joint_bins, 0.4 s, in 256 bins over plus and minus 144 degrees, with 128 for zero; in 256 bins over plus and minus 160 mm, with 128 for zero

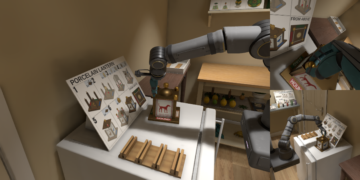R joints -46 42 -43 76 -10 66 89, 561 55 135, 0 1 -100, 30 -95 -1, 14, tips 12 24 104, 18 52 105, 4 51 105. Torso joints 541. Base. Camera 343 727 459, 39 -83 -40, -91 -41 -3

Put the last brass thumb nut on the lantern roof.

134 136 128 114 133 143 138 0 129 129 128 128 128 128 128 128 128 128 128 128 128
